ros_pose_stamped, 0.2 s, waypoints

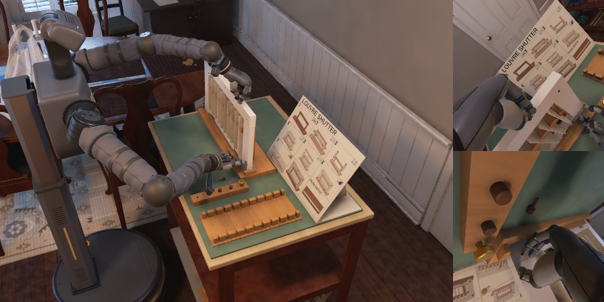R 598 -250 81, 99 -5 -14, -6 77 -64, 23, tips 15 28 124, 24 66 125, 6 66 125, -10 40 66, -22 39 59. L 629 -176 318, 1 -1 -100, -91 41 -2, 0, tips 9 -43 123, 18 -45 124, 6 -44 68, -10 -41 60, -21 -40 55. Base. Camera 47 -1435 1191, 30 72 -63, 92 -39 -1
right_pose: {position: {x: 0.5978, y: -0.2499, z: 0.0814}, orientation: {x: -0.243, y: 0.716, z: -0.239, w: 0.610}}
right_gripper: {position: 0.0233}
right_thumb: {thumb_x: 0.0152, thumb_y: 0.0277, thumb_z: 0.1242}
right_index: {index_x: 0.0238, index_y: 0.0660, index_z: 0.1252}
right_middle: {middle_x: 0.0061, middle_y: 0.0660, middle_z: 0.1250}
right_ring: {ring_x: -0.0099, ring_y: 0.0401, ring_z: 0.0657}
right_little: {little_x: -0.0216, little_y: 0.0394, little_z: 0.0593}
left_pose: {position: {x: 0.6291, y: -0.1756, z: 0.3177}, orientation: {x: -0.545, y: 0.839, z: -0.008, w: 0.003}}
left_gripper: {position: 0.0000}
left_thumb: {thumb_x: 0.0086, thumb_y: -0.0428, thumb_z: 0.1226}
left_index: {index_x: 0.0180, index_y: -0.0448, index_z: 0.1235}
left_middle: {middle_x: 0.0063, middle_y: -0.0443, middle_z: 0.0680}
left_ring: {ring_x: -0.0097, ring_y: -0.0413, ring_z: 0.0604}
left_little: {little_x: -0.0214, little_y: -0.0403, little_z: 0.0546}
base: {forward: 0.0000, left: 0.0000, turn_left: 0.000}

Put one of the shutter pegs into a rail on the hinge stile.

right_pose: {position: {x: 0.6019, y: -0.2501, z: 0.0790}, orientation: {x: -0.243, y: 0.717, z: -0.238, w: 0.608}}
right_gripper: {position: 0.0234}
right_thumb: {thumb_x: 0.0150, thumb_y: 0.0287, thumb_z: 0.1243}
right_index: {index_x: 0.0238, index_y: 0.0660, index_z: 0.1250}
right_middle: {middle_x: 0.0060, middle_y: 0.0657, middle_z: 0.1250}
right_ring: {ring_x: -0.0100, ring_y: 0.0404, ring_z: 0.0656}
right_little: {little_x: -0.0214, little_y: 0.0395, little_z: 0.0593}
left_pose: {position: {x: 0.6328, y: -0.1739, z: 0.3009}, orientation: {x: -0.545, y: 0.838, z: 0.000, w: 0.001}}
left_thumb: {thumb_x: 0.0161, thumb_y: -0.0504, thumb_z: 0.1206}
left_index: {index_x: 0.0187, index_y: -0.0399, index_z: 0.1215}
left_middle: {middle_x: 0.0063, middle_y: -0.0441, middle_z: 0.0685}
left_ring: {ring_x: -0.0098, ring_y: -0.0416, ring_z: 0.0611}
left_little: {little_x: -0.0213, little_y: -0.0400, little_z: 0.0545}
